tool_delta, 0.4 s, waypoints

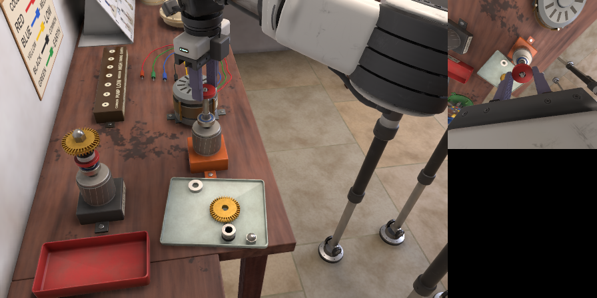R -33 411 592, 1 100 0, 52 0 86, 41. Camera 609, 1 70 72, 100 -1 0

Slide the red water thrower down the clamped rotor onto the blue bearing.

R500500534499500500490
